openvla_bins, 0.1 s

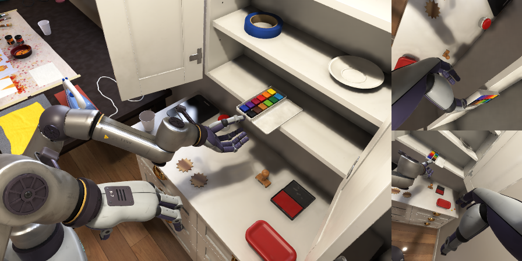R -103 167 536, 0 66 75, 94 -27 23, 106, tips 16 -12 136, 28 115 137, 5 116 138, -18 116 134. L 141 -14 916, 91 -38 17, -11 -62 -78, 50, tips 17 -18 137, 26 -84 138, 6 -85 137, -15 -85 134. Camera 1043, 0 -66 -75

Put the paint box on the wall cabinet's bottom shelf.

128 128 128 128 128 128 255 128 128 128 128 128 128 128 128 128 128 128 128 134 124 131 128 128 128 121 128 128 128 128 128 128 128 128 128 128 128 128
